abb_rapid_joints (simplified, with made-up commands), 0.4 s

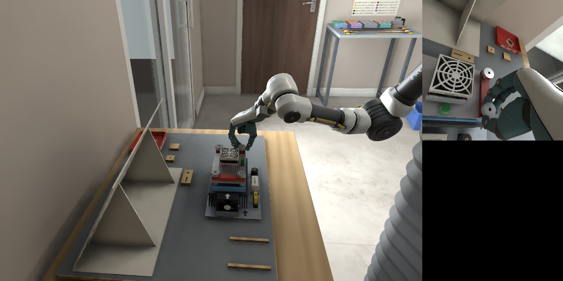R joints 10 20 101 -4 -83 42, 473 -396 953, 0 1 -100, 76 -65 -1, 15, tips 14 31 124, 24 61 125, 6 60 125, -10 40 60, -21 40 54. Torso joints 453. Base. Camera 728 378 1466, -17 -84 -52, -98 21 -2
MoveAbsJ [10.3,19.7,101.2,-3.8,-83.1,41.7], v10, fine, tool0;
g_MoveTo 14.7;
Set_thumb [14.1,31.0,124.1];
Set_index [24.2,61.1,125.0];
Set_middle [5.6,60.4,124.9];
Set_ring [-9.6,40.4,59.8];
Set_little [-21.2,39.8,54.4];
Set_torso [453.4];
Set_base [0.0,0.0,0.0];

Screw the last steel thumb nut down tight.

MoveAbsJ [23.8,8.8,82.2,-29.1,-101.5,78.3], v300, fine, tool0;
g_MoveTo 0.1;
Set_thumb [16.9,43.3,120.1];
Set_index [22.7,54.5,122.9];
Set_middle [5.5,55.4,122.7];
Set_ring [-10.1,41.7,56.7];
Set_little [-21.1,40.8,52.7];
Set_base [0.0,-0.1,0.0];
